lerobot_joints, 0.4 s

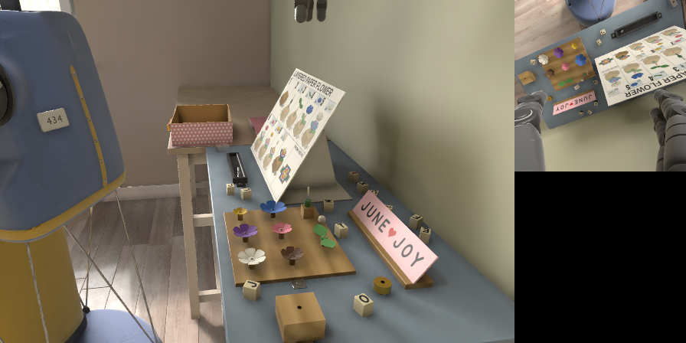R joints 151 -1 -121 83 -70 64 78, 680 143 1244, 0 0 -100, 0 100 0, 152, tips 0 -92 177, 15 90 178, -15 90 178. Torso joints 500. Camera 816 -711 1235, -26 89 -38, 96 28 0
{"j1.pos": 150.6, "j2.pos": -0.6, "j3.pos": -121.2, "j4.pos": 83.1, "j5.pos": -69.5, "j6.pos": 63.6, "j7.pos": 77.9, "grip.pos": 100, "thumb_x.pos": 0.0, "thumb_y.pos": -91.8, "thumb_z.pos": 176.7, "index_x.pos": 15.2, "index_y.pos": 90.1, "index_z.pos": 178.2, "middle_x.pos": -15.2, "middle_y.pos": 90.1, "middle_z.pos": 178.2, "t1.pos": 500.3}

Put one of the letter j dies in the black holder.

{"j1.pos": 150.6, "j2.pos": -0.4, "j3.pos": -121.1, "j4.pos": 83.2, "j5.pos": -69.5, "j6.pos": 63.5, "j7.pos": 78.0, "grip.pos": 100, "thumb_x.pos": 0.0, "thumb_y.pos": -91.7, "thumb_z.pos": 176.7, "index_x.pos": 15.2, "index_y.pos": 90.1, "index_z.pos": 178.2, "middle_x.pos": -15.2, "middle_y.pos": 90.1, "middle_z.pos": 178.2, "t1.pos": 500.3}
